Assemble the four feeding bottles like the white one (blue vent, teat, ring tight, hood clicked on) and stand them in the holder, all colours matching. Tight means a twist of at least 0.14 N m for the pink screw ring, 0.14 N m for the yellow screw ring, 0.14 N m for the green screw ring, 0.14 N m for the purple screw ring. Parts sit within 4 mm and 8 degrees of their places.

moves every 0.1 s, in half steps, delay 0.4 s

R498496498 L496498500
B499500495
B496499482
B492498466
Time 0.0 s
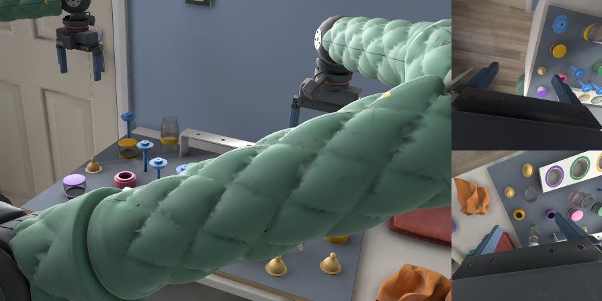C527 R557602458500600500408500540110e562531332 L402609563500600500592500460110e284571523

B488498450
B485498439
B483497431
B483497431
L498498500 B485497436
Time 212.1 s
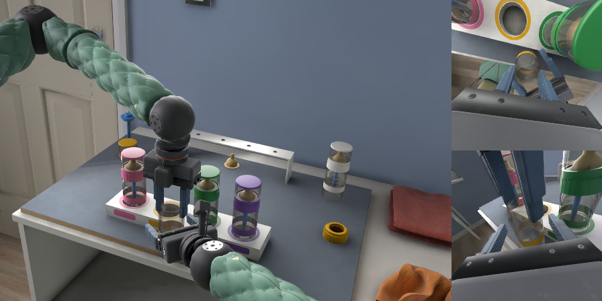C527 R480652454452522585587500549086e570609304 L482643451500600500594500465046e386569531

hold
hold
R498496500500500500495
hold
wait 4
L498476502
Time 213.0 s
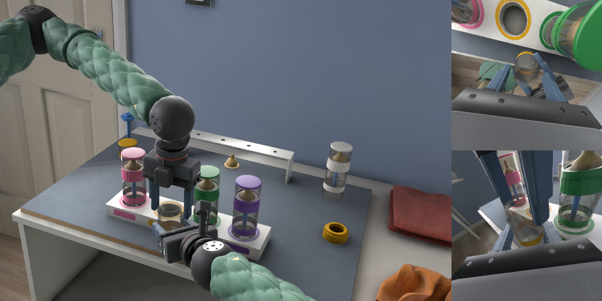C527 R480652454452522585587501549055e570609303 L481644451500600500594500465066e386569531

L495454508
L486436533e462478505
L474430560500500500476e437478510
L466428582e419486514
R496498502 L464440592e419498514
L461452598e417506514
L461466602e419512512
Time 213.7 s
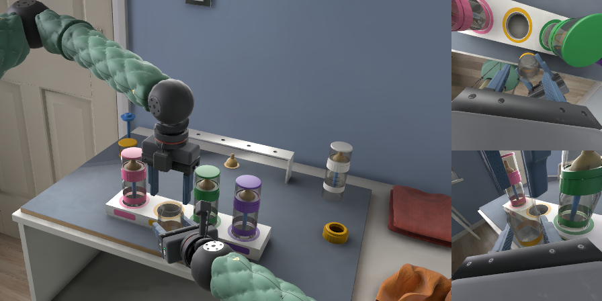C527 R480652453452522585587501549055e570609303 L480634456500600500594500465066e382566531

L459482601e421522513
L459492605e423526511
L459502605e429528509
L458506607e435528506
L459508603e440530504
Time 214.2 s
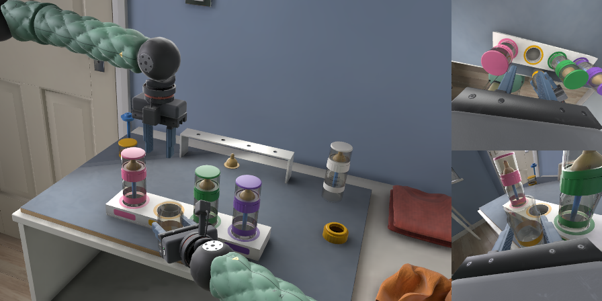C527 R480653454452522585587501549055e570609303 L470622480500600499594500465042e359564534

L458510607e442530502
L459510603e450526501
L459510605
L461510604
L461510602
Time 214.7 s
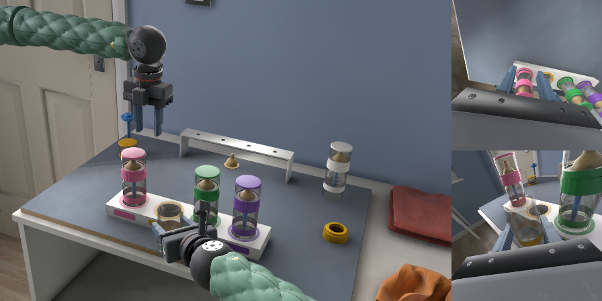C527 R479653454452522585587501549055e570609304 L460623508500600499594500465042e338570536

L461510604e468518498
L459508605e474516498
L461508604e480514499
L461510606e484514499
L461510604e490514499
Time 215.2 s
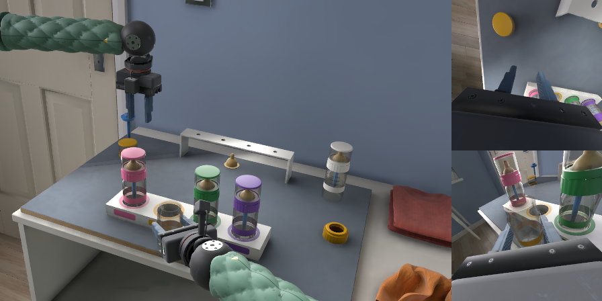C527 R479653454452522585587501549055e570609304 L449627536500600499594500465042e324577535

L461508602e492512499
L463512594
L466516586
L478520557
L490522529
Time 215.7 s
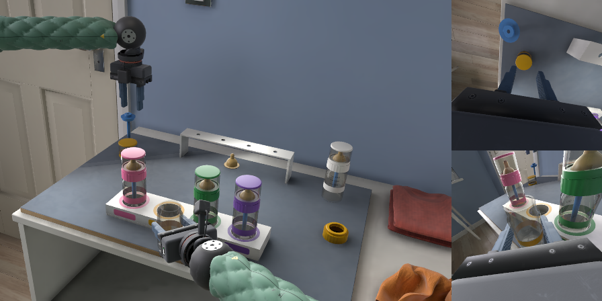C527 R479653454452522585587501549055e570609304 L438630563500600499594500465042e315580534

L497518510
L500510500
hold
hold
hold
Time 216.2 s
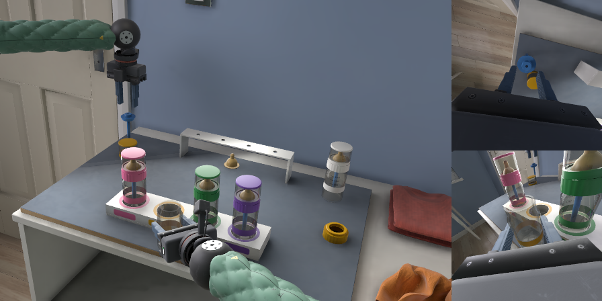C527 R479653454452522585587501549055e570609303 L432636580500600499594500465042e314583534

hold
hold
L502494494
hold
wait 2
L500510496
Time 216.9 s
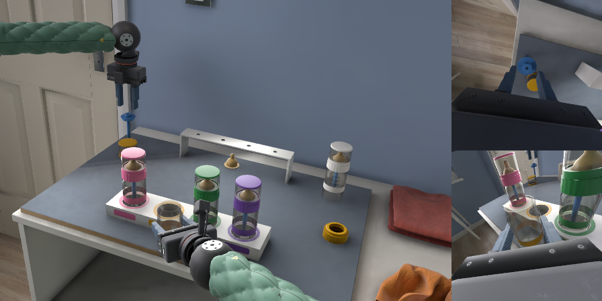C527 R479653454452522585587501549055e570609303 L432637580500600500594500465042e314584534

L500526496
L500532496
L500526496
L500516496
L500506498
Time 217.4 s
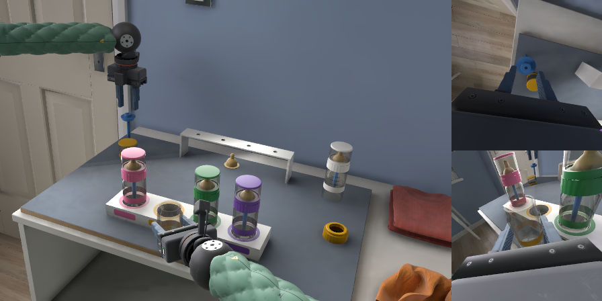C527 R479652454452522585587501549055e570609303 L432638579500600500594500465042e314584534

L500500498
hold
L500496498502500500477
hold
hold
